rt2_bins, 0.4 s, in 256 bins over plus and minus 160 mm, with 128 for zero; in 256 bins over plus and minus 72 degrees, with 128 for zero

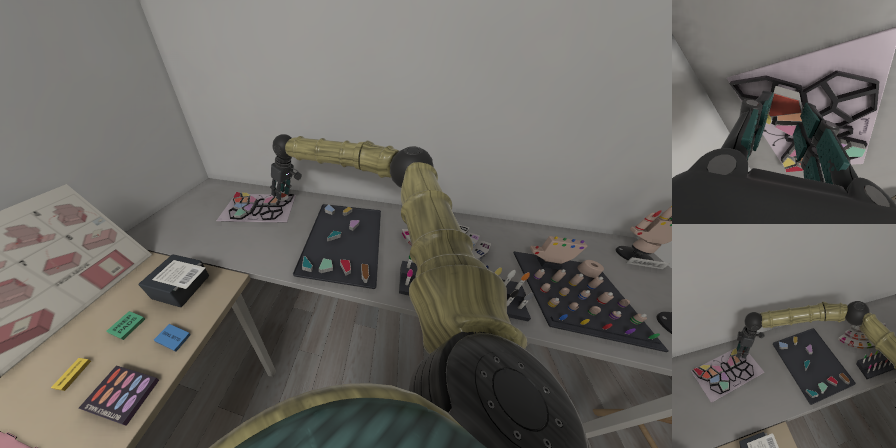R 965 -407 869, 28 9 -96, -29 96 0, 39. Base. Head -39 39. Camera 118 -54 1390, 61 -49 -62, -62 -78 0

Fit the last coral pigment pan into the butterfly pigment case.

0 133 132 123 129 128 131 184 128 128 128 128 128
